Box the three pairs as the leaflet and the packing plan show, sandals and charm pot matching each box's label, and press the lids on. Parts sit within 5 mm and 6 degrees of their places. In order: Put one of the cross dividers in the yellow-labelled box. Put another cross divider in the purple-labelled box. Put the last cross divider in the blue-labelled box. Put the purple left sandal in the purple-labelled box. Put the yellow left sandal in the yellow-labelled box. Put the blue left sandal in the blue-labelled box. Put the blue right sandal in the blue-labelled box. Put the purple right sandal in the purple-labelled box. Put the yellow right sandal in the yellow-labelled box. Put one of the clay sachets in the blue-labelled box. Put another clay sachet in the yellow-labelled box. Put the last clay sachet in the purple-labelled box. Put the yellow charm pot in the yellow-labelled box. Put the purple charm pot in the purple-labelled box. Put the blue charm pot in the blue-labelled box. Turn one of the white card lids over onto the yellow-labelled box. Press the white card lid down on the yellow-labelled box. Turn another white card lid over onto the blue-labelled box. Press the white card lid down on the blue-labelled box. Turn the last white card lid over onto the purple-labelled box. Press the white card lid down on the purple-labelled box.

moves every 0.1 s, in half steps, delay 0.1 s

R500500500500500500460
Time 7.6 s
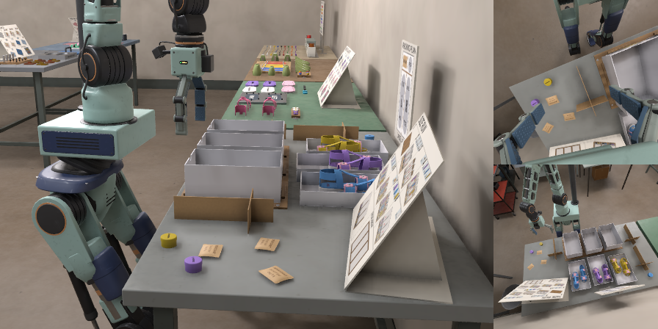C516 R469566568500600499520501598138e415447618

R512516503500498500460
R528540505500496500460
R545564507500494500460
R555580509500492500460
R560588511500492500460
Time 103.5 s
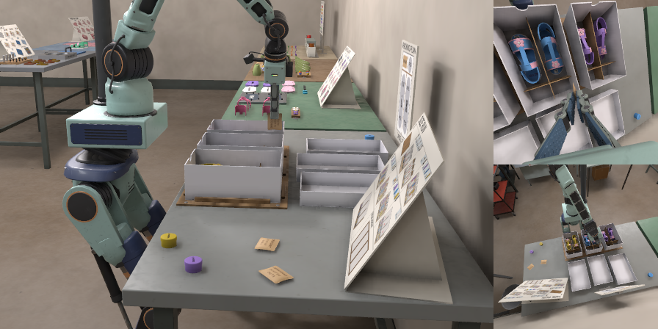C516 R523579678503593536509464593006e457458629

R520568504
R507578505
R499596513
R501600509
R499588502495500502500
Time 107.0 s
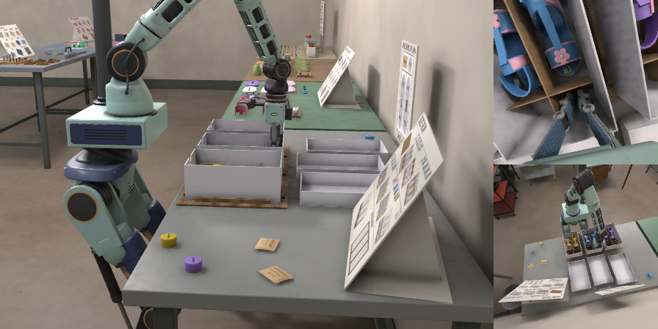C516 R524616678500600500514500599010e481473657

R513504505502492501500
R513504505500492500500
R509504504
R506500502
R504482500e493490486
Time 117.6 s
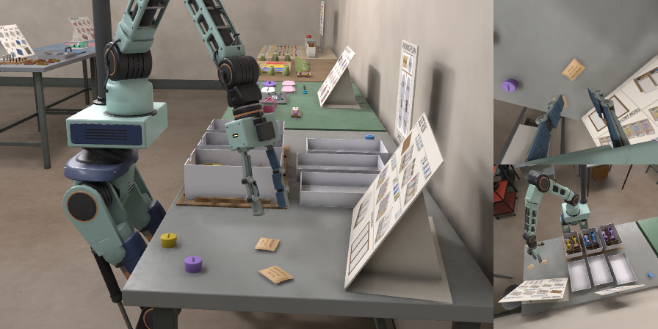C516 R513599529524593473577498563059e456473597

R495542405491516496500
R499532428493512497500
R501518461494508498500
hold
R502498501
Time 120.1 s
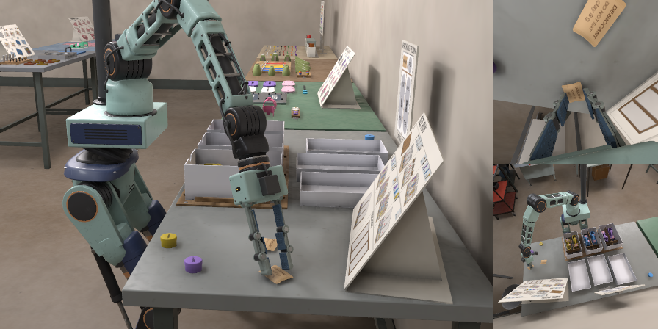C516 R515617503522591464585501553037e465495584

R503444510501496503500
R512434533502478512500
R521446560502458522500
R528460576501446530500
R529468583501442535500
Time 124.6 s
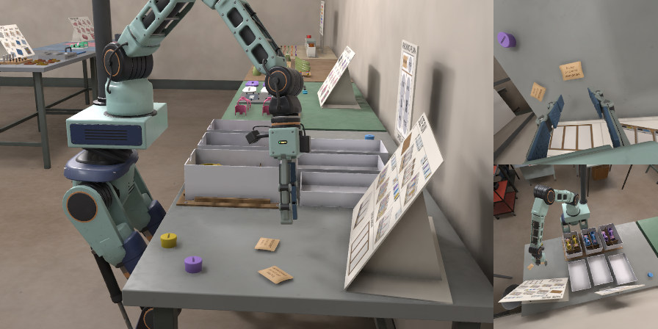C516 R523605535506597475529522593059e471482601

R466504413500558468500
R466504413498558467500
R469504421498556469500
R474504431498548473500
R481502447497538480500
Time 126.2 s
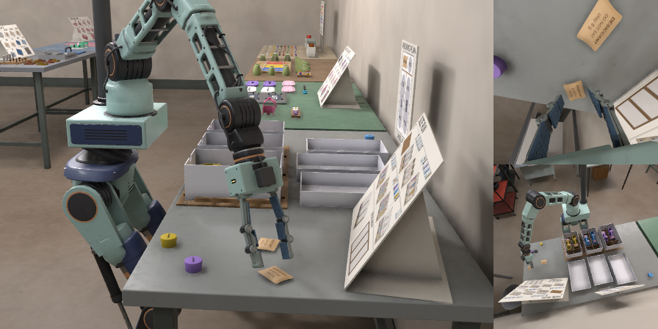C516 R513615504523591465583500555059e462492584

R503518493
R501506498
hold
R500502500500500500477
hold
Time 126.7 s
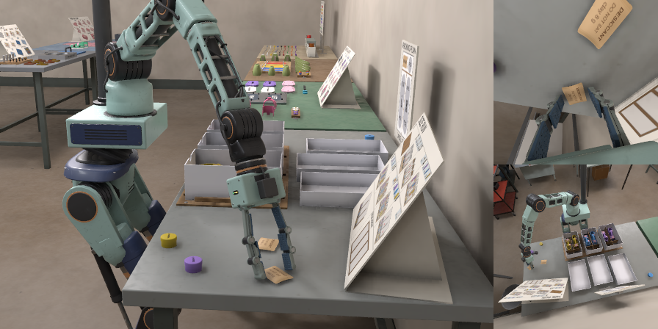C516 R514619503523591465583500555059e463496582

hold
hold
hold
hold
hold
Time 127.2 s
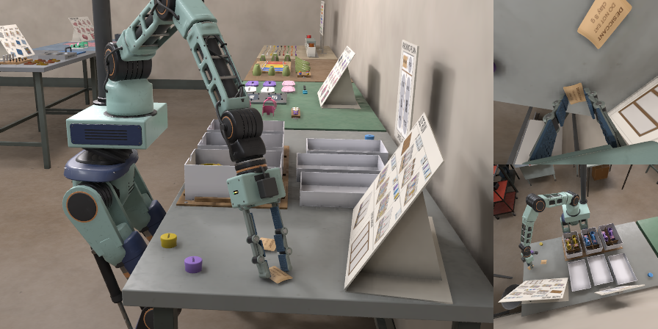C516 R514618503523591465583500555039e463496582

hold
R502472501
R503444508501496503500
R512434533501476513500
R521446560501456524500
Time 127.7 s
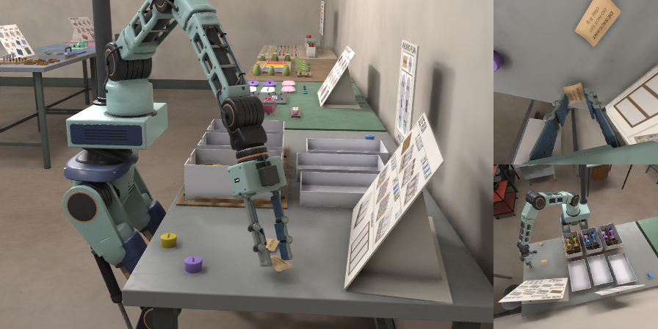C516 R514611504523591466581502558038e462492584

R528458574501446529500e505466530
R530464581502442533500e511472531
R526472580499442534500
R529480578499442534500
R528484580499442534500
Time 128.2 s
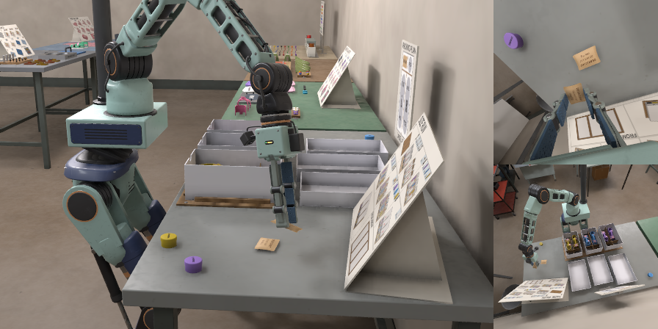C516 R522600525510596475538520590038e464483593

R530484586497442533500
R535486596495442535500
R535490600493442534500
R536494603493444534500
R537496606491444533500
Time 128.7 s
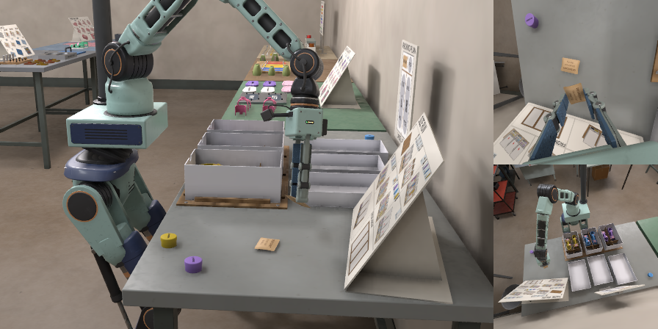C516 R531597551493595471476527593038e474480607

R537498601489446532500
R535500600486446533500
R538500604485448531500
R538502604487454527500
R539506606484454528500
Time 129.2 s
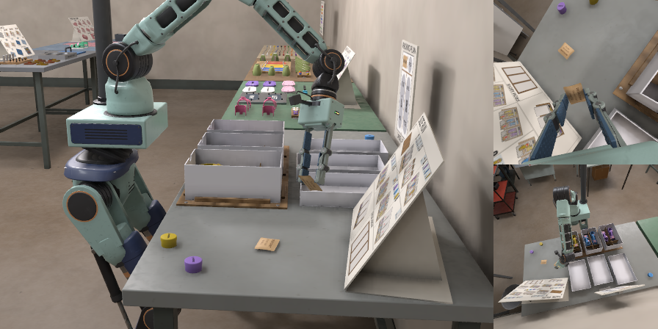C516 R543597582484586452423520561038e487481629

R537508601482452529500
R534512592479448530500
R527516571477450530500e527534561
R517518544481458525500
R508514523487470516500
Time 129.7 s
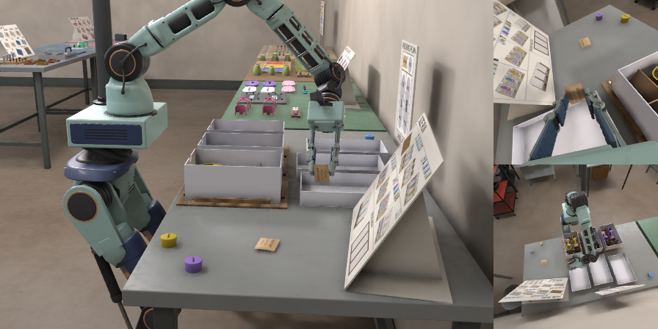C516 R551600603488572432402505521038e494488645

R503508508493484508500
R501504503
hold
hold
R503530499
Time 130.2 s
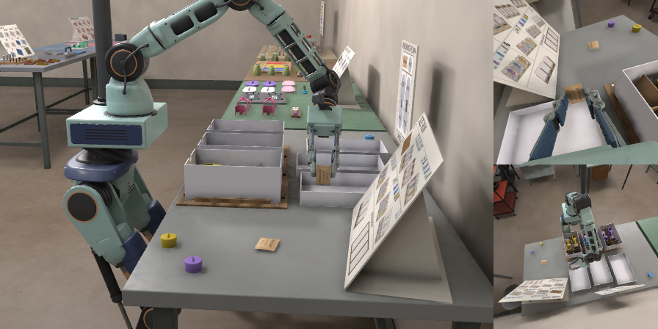C516 R552601605492568427401500511038e496491649

R505560498501498498500
R503560493
R501540487498500499518
R499520491
R501508498
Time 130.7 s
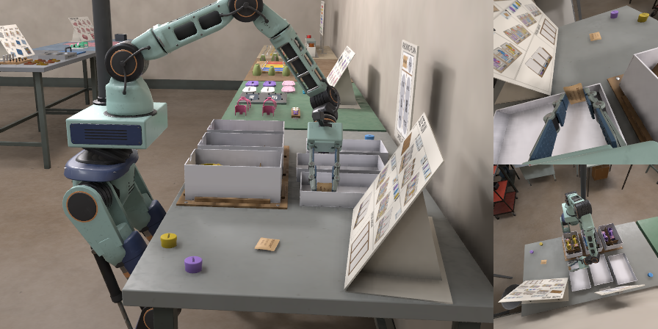C516 R552613603492568427401500511042e500499649

hold
hold
hold
R501476513
R502452522502502501500
R500440515507512499500
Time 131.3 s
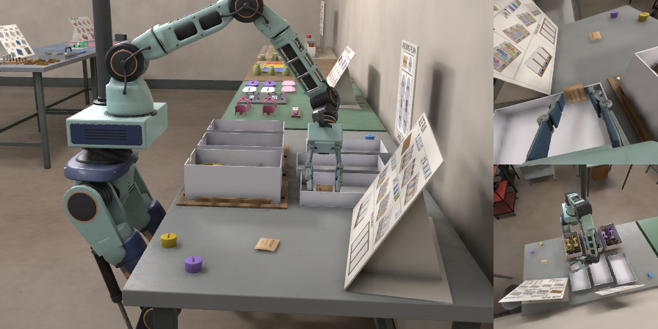C516 R552611604493568427401500511056e500498650

R499442497513526494474
R496454488521544491500
R496470488526558489500
R496480488529562488500
R497484486531562487500
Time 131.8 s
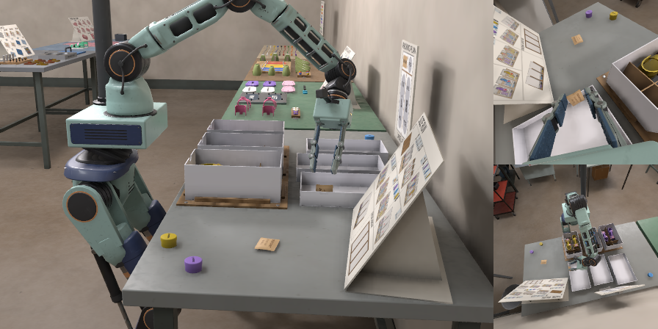C516 R552598604477579443409503541036e496492642

R497486481531562487500
R498490478530560484500
R497494475531560482500
R496498473531562482500
R498504473531560482500
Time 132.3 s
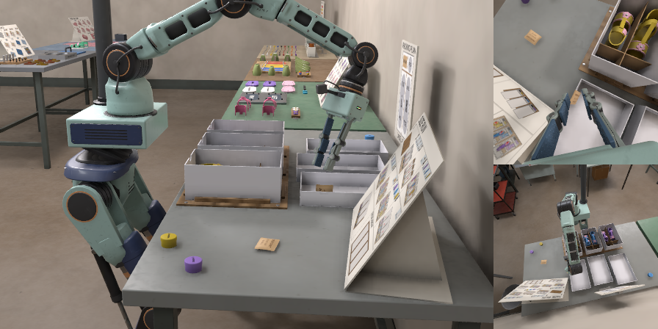C516 R551594599468594486447495584030e494495623

R501510477530558480500
R500514483531558478500
R501516487531556478500e447488429
R501516492525548480500
R500516494520536482500
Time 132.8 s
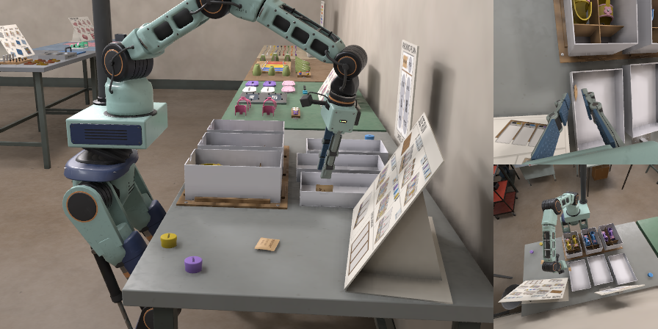C516 R551597594491596527496473596030e483493604

R500510500511520489500
hold
hold
hold
R497520501
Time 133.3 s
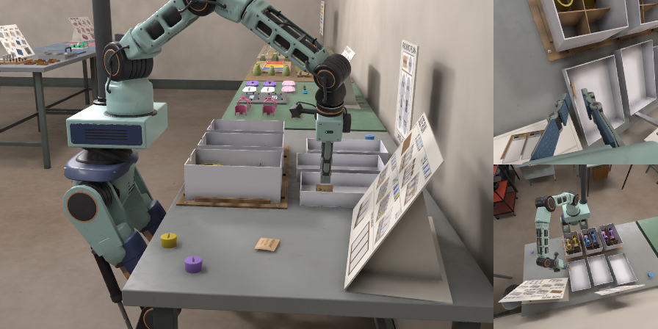C516 R551599593504593536510464593030e477492598

R498538504
R499542508
R500536511
R501522509
hold
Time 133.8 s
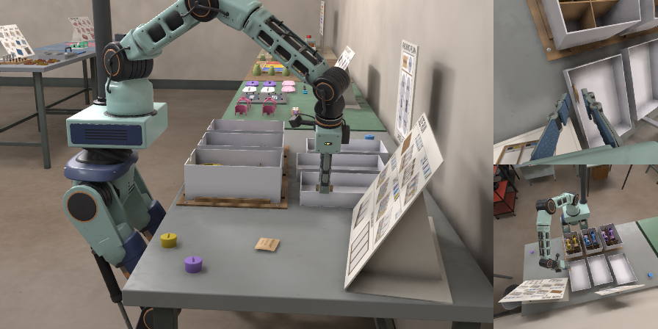C516 R551607594504593536510464593030e479495597

hold
R498498499500500500476
hold
R500500500
hold
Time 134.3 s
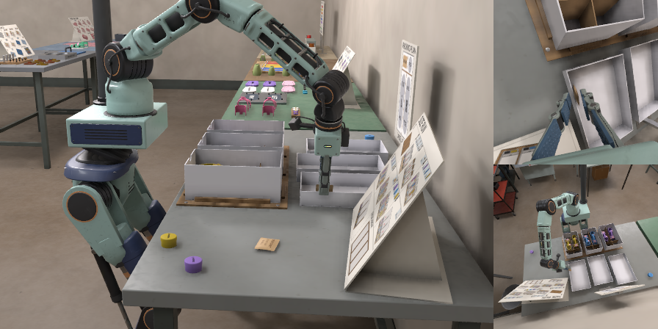C516 R551608595504593536510464593019e480496597

hold
hold
hold
hold
R498470488
R497440481
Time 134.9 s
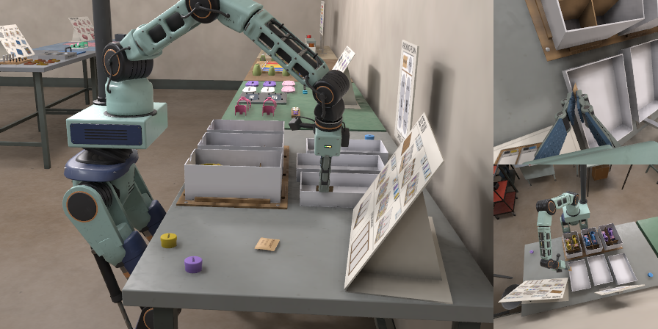C516 R551608595504593536510464593006e480496597

R485416494
R470406516
R453408541500498500500
R442420563
R434446577
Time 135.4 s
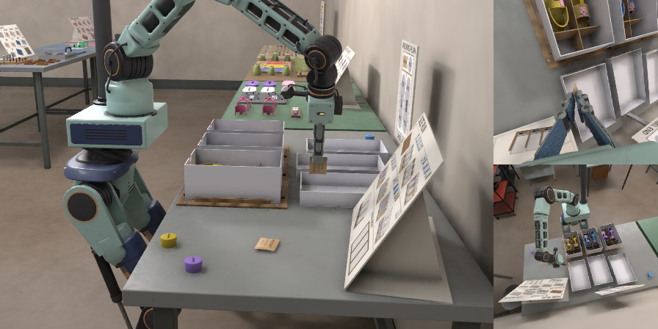C516 R544587597504593535510464593006e470480602

R427470585501498503500
R423486590
R423494590
R436500573
R451502556
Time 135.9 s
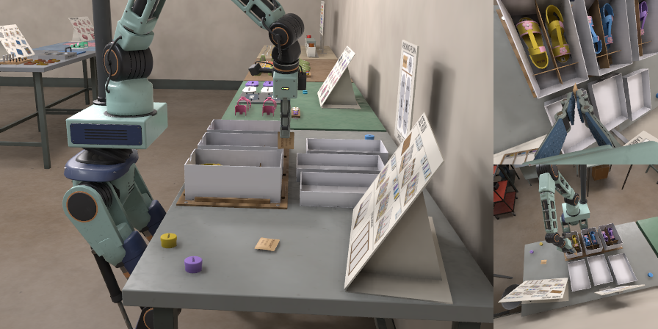C516 R525578620504594535509465593006e454461616

R473500530501498503500
hold
hold
hold
R500528504
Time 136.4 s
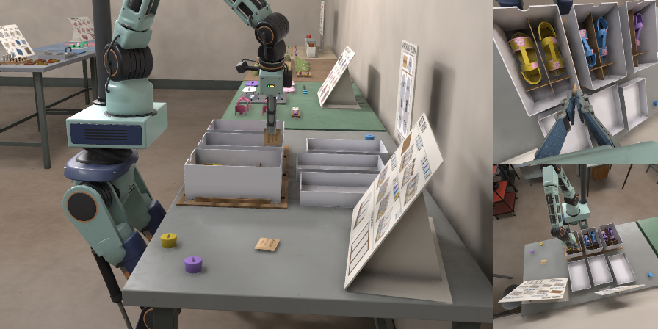C516 R518578628503593535508465593006e450458621

R501556509
R501574509503500499500
R501578507
R500578506e538536466
R500572506e535536471
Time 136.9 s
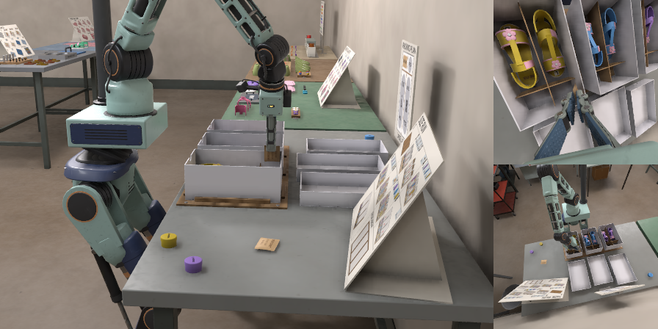C516 R518593630503593537508463593006e458464614

R500560506e531530478
R500544504498500499508e523524486
R501524503e511512494
Re503502499
hold
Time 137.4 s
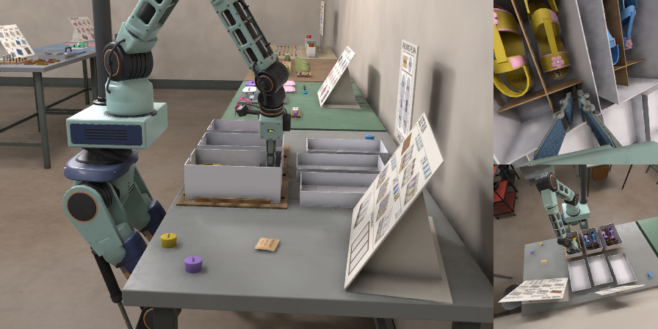C516 R519608631503593536508463593014e465471609

R498496499
R498486495
R499474491
R501468487
R500470489
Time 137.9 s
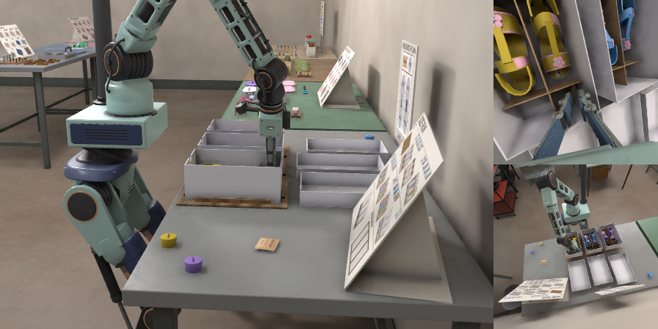C516 R518605630503593536508464593014e463469610

R499482493
hold
hold
hold
R500468500500502500500
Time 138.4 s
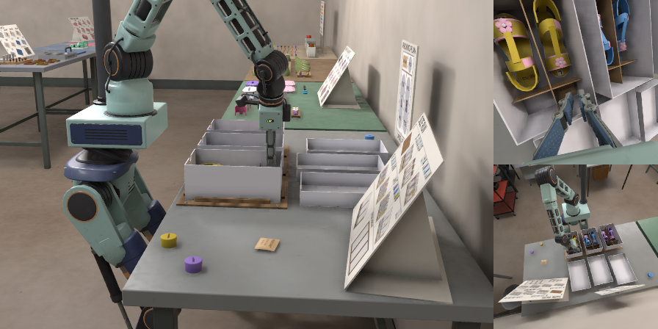C516 R518601628503593536508464593014e461467611

R502438496497500501500
R498430478492492503500
R498438452486480507540
R496464419477466514540
R495490395469454518540
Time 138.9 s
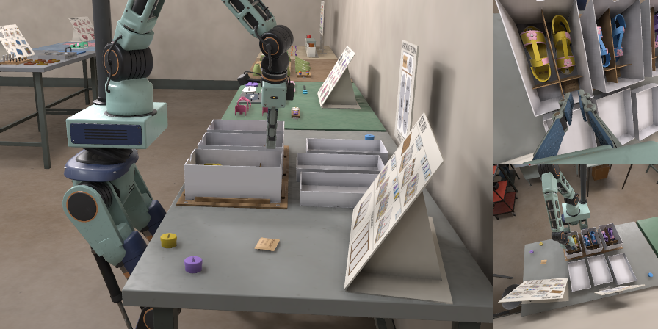C516 R517585618494597525496474597022e457462618

R497502380466450519538
R496502376466448519500
R495502379467446517500
R495506386469446518500
R494518392469444518500
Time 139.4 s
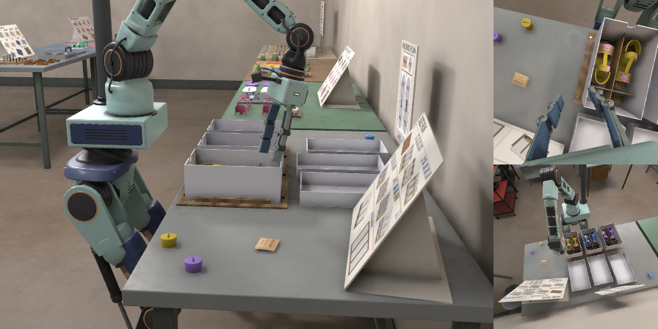C516 R516585586474596489453498588060e466468616

R497532395469440518500
R498548398471440518500e534532490
R497560400473442519500
R497572402475444518500
R498576413481450516500
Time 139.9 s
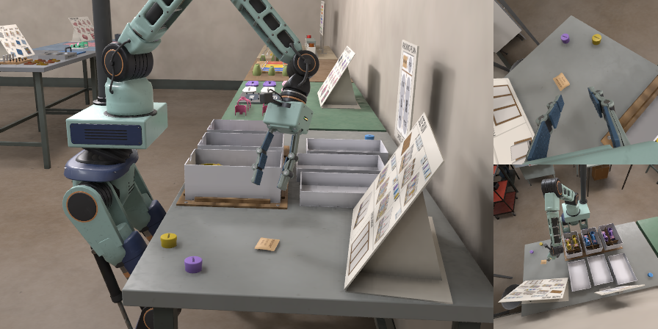C516 R515596561473585454417504556060e473474614

R499570428484456513500
R500558446487464510500
R500532472493480506500
hold
hold
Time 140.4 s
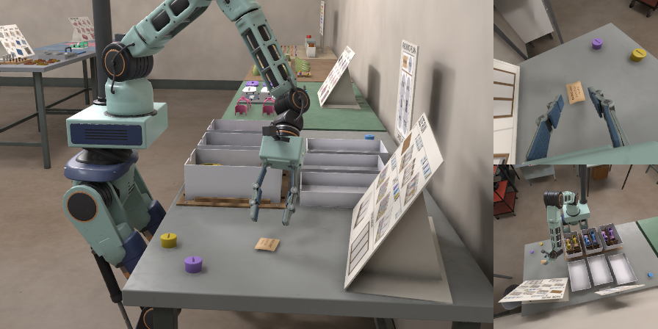C516 R515610546481577439404499529060e482485612

R499502502498498499500
hold
R499502502500500500500
R500502500
R502512496
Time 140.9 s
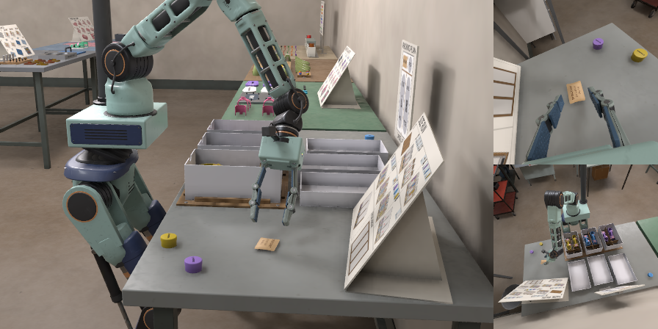C516 R515610546482576438404500528060e482485613

R500522489500498500500
R499530482
R496530479
R493530475
R494526478
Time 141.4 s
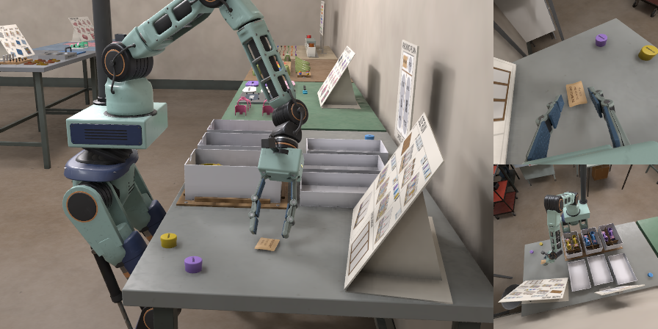C516 R514617542482576438404499527060e485489610

R496516488
hold
hold
R498502499502500501476
hold
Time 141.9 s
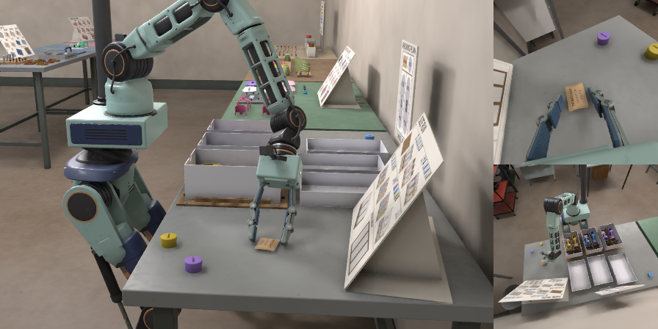C516 R514619540483577438404500527060e485492609

hold
hold
hold
hold
R498504499
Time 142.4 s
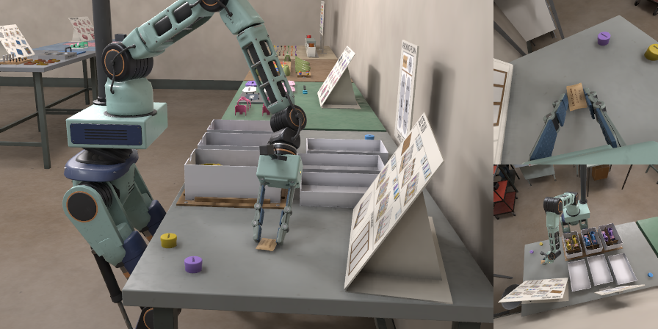C516 R514619540483577438404500527038e485492609

hold
hold
R499472502
R503440510499504497500
R517430533494520483500
R530444560489538468500e492462542
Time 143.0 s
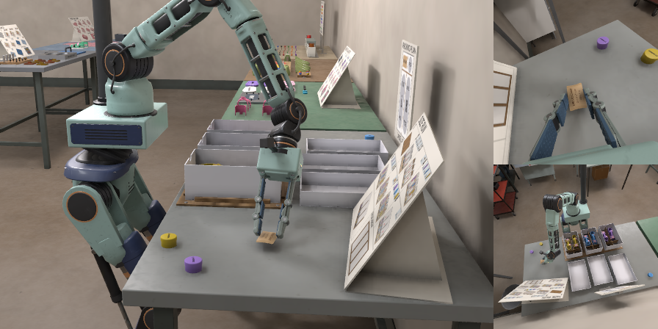C516 R514613540483577438404501528038e483487610

R539454574486546460500e501470550
R541460581486550455500
R541466581486552454500
R541472579487552452500
R541478579489552452500
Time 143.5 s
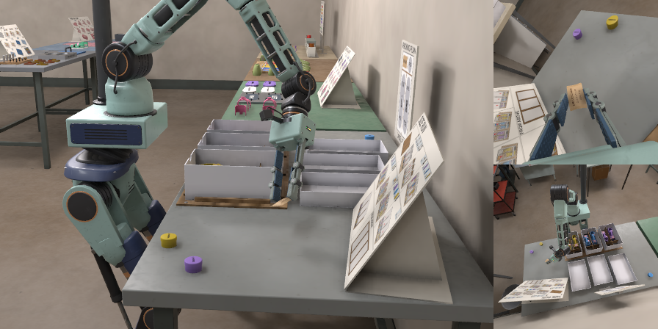C516 R524600560485575436431539561038e483479624

R542480584492552451500
R545484587494552452500
R547486592494552452500
R552492601494552452500
R553494603495552453500e517514550
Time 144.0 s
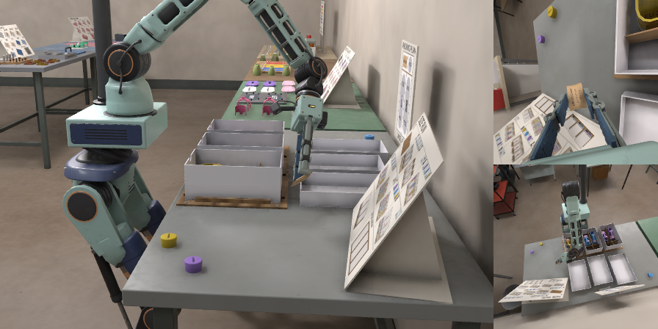C516 R536594584488576436492563577038e485477639

R552498601497552454500e516518545
R550500600497552454500e517520550
R550500600497552454500e518522552
R551500598499552454500
R551502598499550459500
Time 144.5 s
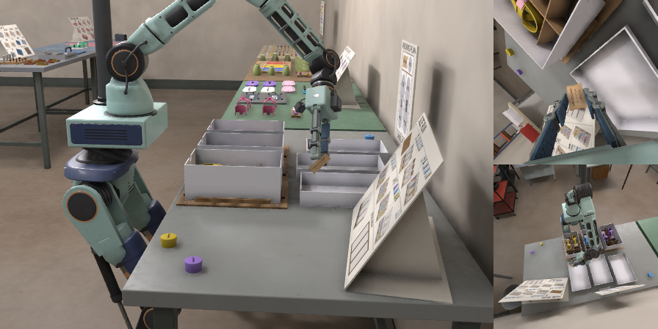C516 R551594612491578438556555562038e490482654

R551502603500546463500
R553506608502546462500
R552508605503548460500
R546514590502550462500
R538518576505552461500
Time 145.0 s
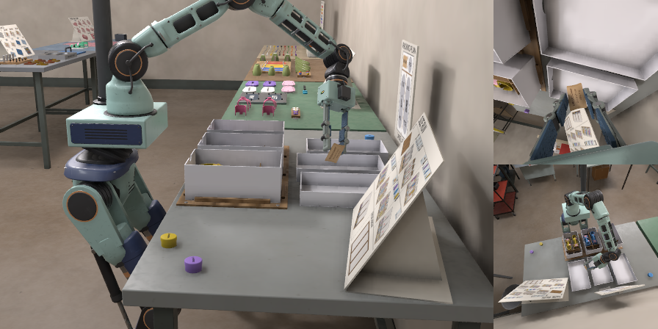C516 R565595640493582442593526526038e495493668

R527520552505546467500
R515514528503534476500
R505510509501518487500
hold
R500500500501498498500
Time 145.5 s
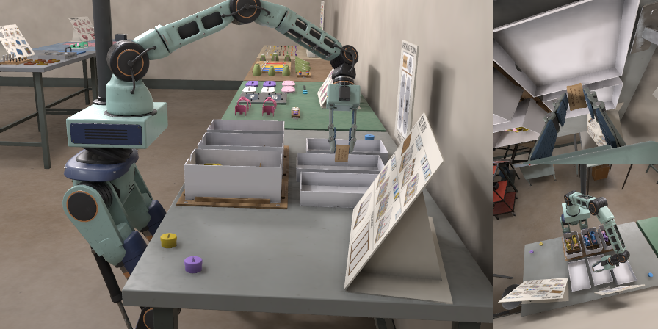C516 R572599653494585447600501490038e498502674

hold
hold
R501522498
R501544498501500503500
R502552496503500503500
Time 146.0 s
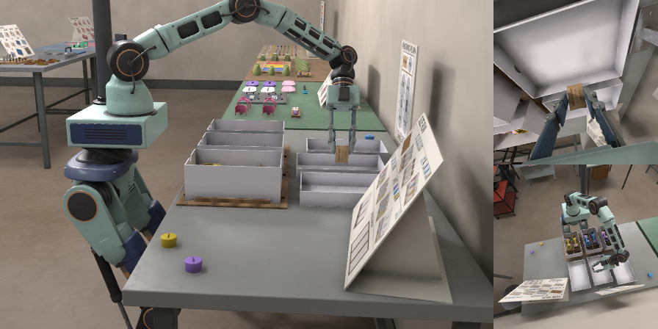C516 R572602653495585447600501491038e499504674

R502548494
R500536489e509516489
R498524488500498500518
R499512493
R501504498
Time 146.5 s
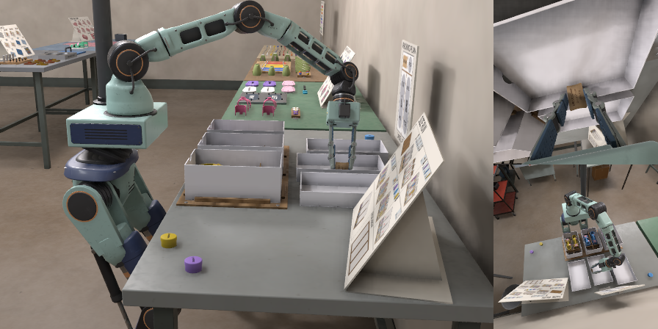C516 R572612651494585448600502492044e501509673

hold
hold
hold
R501474509
R502448516502500501500
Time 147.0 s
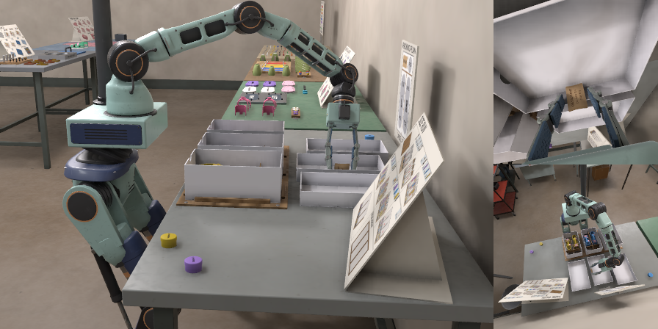C516 R572612651494585448600502492056e501509673

R500436511508492507500
R499442497515482517474
R499460491526470526500
R500478489535458531500
R498486488539452531500
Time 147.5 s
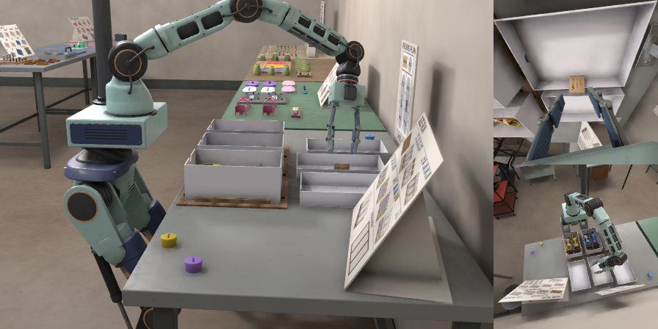C516 R572598651490591460598516511056e499501666

R499486487543450526500
R498488484544450520500
R498494484546446514500
R500498485545446505500
R500500485546446497500
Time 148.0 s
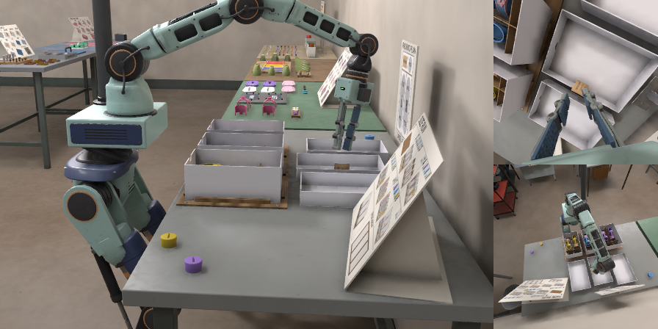C516 R571595647484599495572515568030e500498642

R499504487543446489500
R500508485541446484500
R499514482539446477500e473498407
R500516483535448471500e469502406
R500516485529456471500
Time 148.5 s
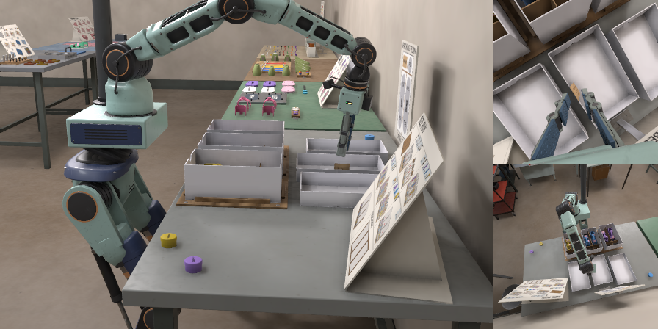C516 R571597643494597524534480592030e495497624

R499516487522464472500
R499510493511480483500
R501502498
hold
hold
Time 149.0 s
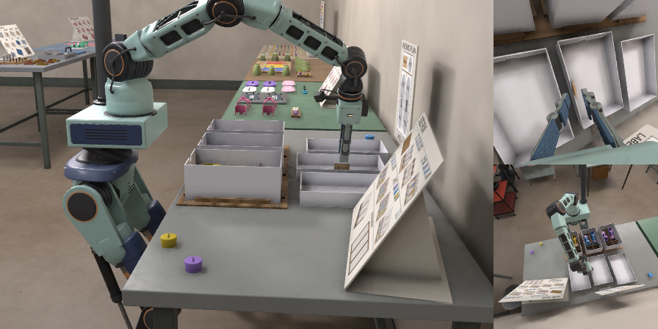C516 R571599641503593536508464593030e490497610

R497518501
R496536505
R498542510
R499536513
R501522509
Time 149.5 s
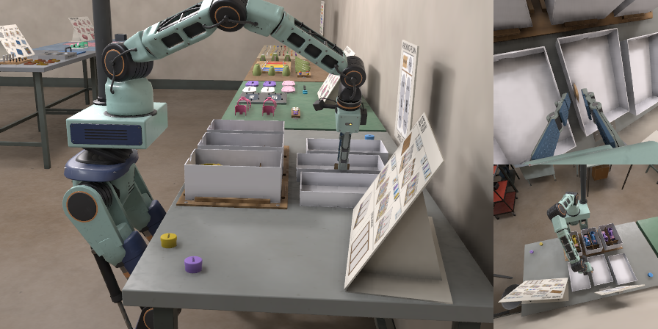C516 R571607643503593535509464593030e491500610

hold
hold
R500500500502502501476
R500500500
R500500500500500500500
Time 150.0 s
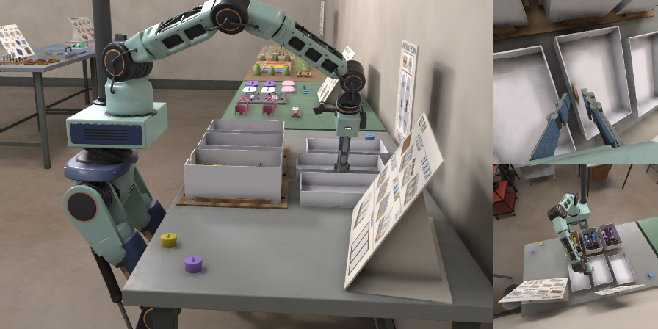C516 R571609643503593536509464593028e492502611

hold
hold
hold
hold
hold
R499468487
